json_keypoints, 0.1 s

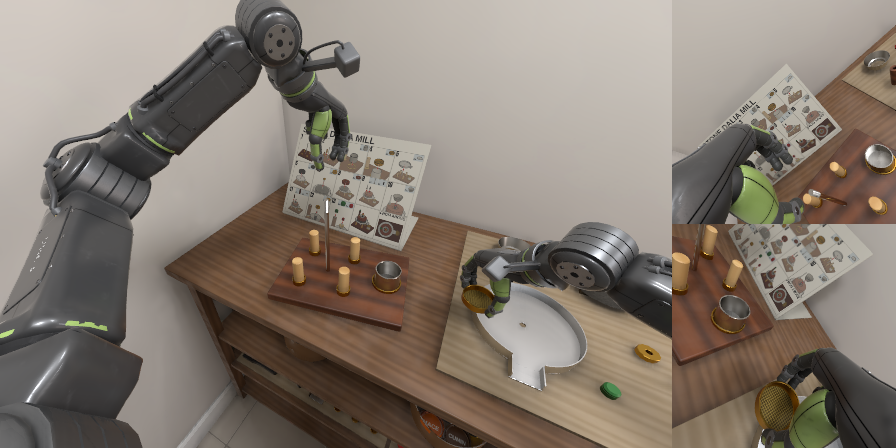R 536 -40 105, 0 1 -100, 81 59 0, 53, tips 15 13 124, 24 81 126, 6 81 125, -10 41 60, -21 40 54. L 525 280 325, 0 1 -100, -100 9 0, 40, tips 15 -19 124, 24 -74 125, 6 -74 125, -10 -40 66, -21 -39 59. Base. Head 28 36. Camera 101 42 524, 72 38 -58, 47 -89 0
{"right": {"points": [536.0, -40.7, 224.9, 505.9, -61.5, 104.9, 565.3, -18.5, 105.0], "thumb": [15.2, 12.6, 124.4], "index": [23.8, 80.9, 125.8], "middle": [6.0, 81.1, 125.0], "ring": [-9.5, 41.3, 59.6], "little": [-21.5, 40.4, 54.2]}, "left": {"points": [525.3, 278.9, 444.5, 495.0, 282.7, 324.7, 554.7, 277.2, 324.4], "thumb": [15.2, -19.2, 124.1], "index": [24.0, -74.0, 125.3], "middle": [6.2, -74.4, 125.3], "ring": [-9.6, -40.2, 65.6], "little": [-21.5, -39.1, 59.1]}, "base": [0.0, 0.0, 0.000], "head": [0.484, 0.621]}

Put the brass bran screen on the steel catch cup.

{"right": {"points": [542.5, 10.6, 231.7, 518.8, -5.6, 111.5, 566.3, 28.7, 111.8], "thumb": [15.3, 20.8, 123.9], "index": [23.3, 77.7, 125.6], "middle": [6.0, 78.0, 124.4], "ring": [-10.5, 42.3, 58.0], "little": [-21.4, 41.4, 52.7]}, "left": {"points": [525.5, 279.4, 444.3, 495.1, 283.0, 324.4, 554.8, 277.5, 324.1], "thumb": [15.3, -18.7, 124.1], "index": [24.1, -74.4, 125.3], "middle": [6.2, -74.7, 125.3], "ring": [-9.7, -40.1, 65.5], "little": [-21.2, -39.1, 58.8]}, "base": [0.2, 0.0, 0.000]}
